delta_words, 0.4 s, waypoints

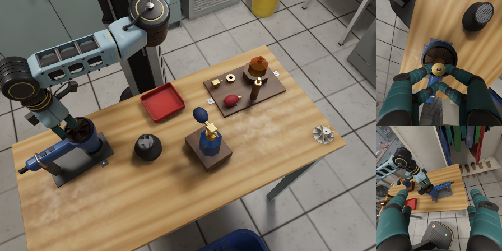R -606 414 459, 52 60 -61, -86 34 -39, 112, tips 19 -66 131, 19 66 131, -19 66 131, -19 -66 131. L -360 633 327, 0 100 0, 73 0 -68, 17, tips 19 16 129, 19 -17 130, -19 -5 126, -19 5 126. Base. Camera 824, -3 89 46, 100 4 0

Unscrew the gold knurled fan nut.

R right 1 tipaway 0 L right 14 up 1 near 4 ccw 43 open 8t499505501i500495500m500496501r500505501 B500500500
